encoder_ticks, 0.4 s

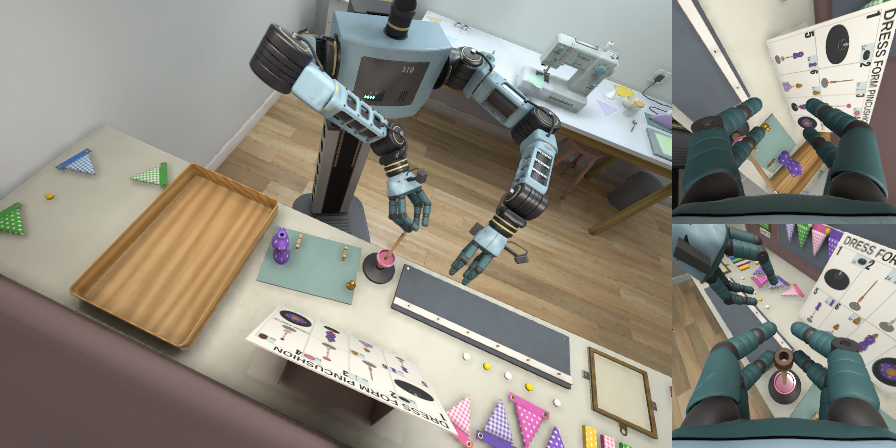R joints 122 22 -125 123 34 -54 -160, 519 12 318, 79 32 -52, 37 -93 0, 14, tips 19 -15 131, 19 15 131, -19 17 132, -19 -17 132. L joints 84 41 -83 81 -89 53 -13, 644 117 282, 43 -47 -77, 47 -61 64, 44, tips 18 30 131, 19 -31 131, -19 -30 131, -19 30 131. Torso joints 777. Base. Camera 865 -350 937, -49 21 -85, 14 98 16
3441,2297,624,3451,2433,1431,230,14,19,-15,131,19,15,131,-19,17,132,-19,-17,132,3001,2514,1103,2973,1032,2646,1899,44,18,30,131,19,-31,131,-19,-30,131,-19,30,131,777,0,0,2048

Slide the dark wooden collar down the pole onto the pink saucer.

3410,2286,610,3446,2391,1417,251,13,19,-15,131,19,15,131,-19,-1,125,-19,0,126,3001,2514,1103,2973,1032,2646,1899,45,18,30,131,19,-31,131,-19,-30,131,-19,31,131,777,0,0,2048
